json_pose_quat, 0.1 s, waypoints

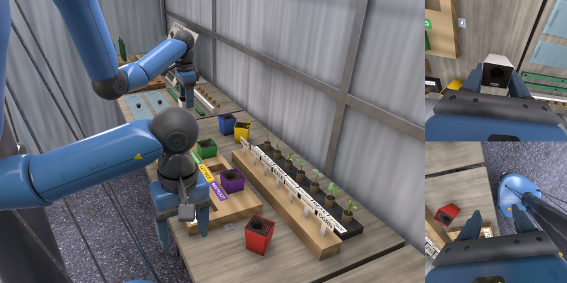R 260 -222 1002, 0 0 -100, -98 -17 0, 67. L 377 451 986, 0 0 -100, -17 99 0, 55. Base. Camera 218 -656 1457, 20 84 -50, 97 -23 -1
{"right": {"position": [0.260, -0.222, 1.002], "rotation": [0.001, 0.766, -0.643, 0.002], "gripper": 0.067}, "left": {"position": [0.377, 0.451, 0.986], "rotation": [0.001, -0.085, 0.996, 0.001], "gripper": 0.055}, "base": [0.000, 0.000, 0.000]}

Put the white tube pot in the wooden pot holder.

{"right": {"rotation": [0.000, 0.763, -0.646, -0.001]}, "left": {"position": [0.369, 0.351, 1.001], "rotation": [0.008, -0.085, 0.996, -0.001], "gripper": 0.053}, "base": [0.000, -0.001, 0.000]}
